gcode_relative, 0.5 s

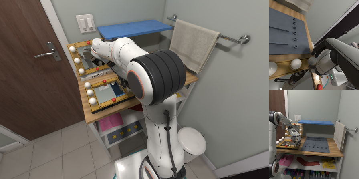R 525 -16 86, 0 0 -100, -50 -87 0, 49, tips 21 31 176, 34 101 178, 9 101 177, -14 57 91, -31 56 80. Base. Head -20 45. Camera 18 129 584, 67 -24 -71, -34 -94 0

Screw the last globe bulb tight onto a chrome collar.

G91 G1 X0.5 Y-0.1 Z-0.3 A0.2 B-0.1 C47.9 S48.5
M100 (ring) 0.1 0.0 2.3
M100 (little) 0.5 -0.1 2.4
